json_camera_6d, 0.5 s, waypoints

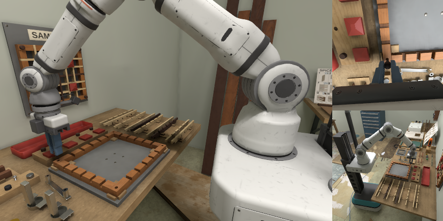R -347 125 546, -1 95 32, 89 15 -43, 14. Base. Camera 361, 1 -95 -31
{"arm": {"position": [-0.347, 0.125, 0.546], "rotation": [0.458, -0.276, 0.845, 0.889, 0.155, -0.431], "gripper": 0.014}, "base": [0.000, 0.000, 0.000]}

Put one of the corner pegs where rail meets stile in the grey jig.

{"arm": {"position": [-0.347, 0.129, 0.549], "rotation": [0.466, -0.275, 0.841, 0.885, 0.156, -0.439], "gripper": 0.000}, "base": [0.000, 0.000, 0.000]}
